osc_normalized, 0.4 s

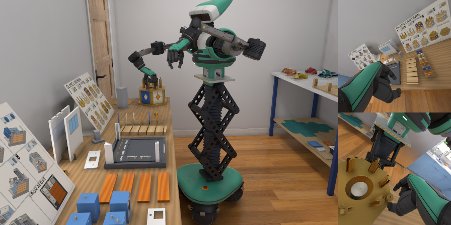R 420 -29 144, 1 0 -100, -90 44 -1, 22, tips 15 22 125, 14 74 127, 7 43 75, -10 40 66, -21 39 59. L 398 447 334, -2 0 -100, -99 -15 2, 15, tips 15 -26 124, 15 -68 125, 7 -43 74, -10 -40 66, -21 -39 60. Base. Camera 822 1744 513, -27 -92 -30, -96 29 -2

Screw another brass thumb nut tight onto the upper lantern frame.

[0.000, 0.001, -0.086, 0.000, 0.000, 0.000, 0.55, 0.000, 0.000, 0.000, 0.000, 0.000, 0.000, 0.000, 0.000, 0.000, 0.000, 0.000, 0.000, 0.000, 0.000, 0.000, 0.000, 0.000, 0.000, 0.000, 0.000, 0.000, 0.69, 0.000, 0.000, 0.000, 0.000, 0.000, 0.000, 0.000, 0.000, 0.000, 0.000, 0.000, 0.000, 0.000, 0.000, 0.000, 0.000, 0.000, 0.000]
